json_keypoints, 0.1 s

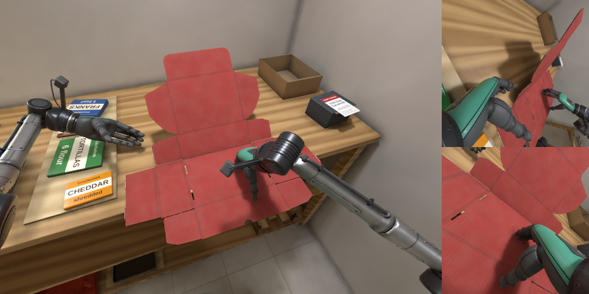R 431 -51 873, -8 -2 -100, 93 35 -8, 96, tips 15 -12 123, 21 106 124, 4 99 126, -13 107 122, -28 104 102. L 512 301 945, -46 -88 -13, -74 30 60, 96, tips 15 12 123, 21 -106 124, 4 -107 125, -13 -107 122, -28 -104 102. Base. Head 3 43. Camera 112 4 1345, 68 3 -73, 5 -100 0
{"right": {"points": [440.5, -48.8, 992.1, 377.2, -71.1, 877.0, 485.4, -30.2, 868.0], "thumb": [15.2, -11.7, 122.9], "index": [21.0, 105.6, 124.2], "middle": [3.9, 98.7, 126.3], "ring": [-12.5, 106.7, 121.6], "little": [-28.1, 104.4, 102.2]}, "left": {"points": [567.1, 405.8, 960.8, 468.5, 318.1, 979.4, 554.8, 283.1, 910.2], "thumb": [15.0, 12.2, 123.0], "index": [20.8, -106.0, 124.1], "middle": [4.2, -106.6, 125.1], "ring": [-12.5, -106.9, 121.5], "little": [-28.1, -104.4, 102.2]}, "base": [0.0, 0.0, 0.000], "head": [0.045, 0.745]}

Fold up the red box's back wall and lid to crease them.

{"right": {"points": [446.4, -49.3, 973.2, 375.6, -73.1, 862.8, 483.0, -32.6, 846.1], "thumb": [15.2, -11.8, 122.9], "index": [21.1, 105.6, 124.3], "middle": [4.9, 114.7, 125.3], "ring": [-12.6, 106.7, 121.6], "little": [-28.2, 104.3, 102.2]}, "left": {"points": [580.4, 398.2, 971.5, 469.8, 324.7, 960.3, 563.1, 284.3, 904.5], "thumb": [15.0, 12.0, 123.1], "index": [20.9, -106.9, 123.5], "middle": [4.2, -106.8, 125.0]}, "base": [0.3, 0.0, 0.000]}
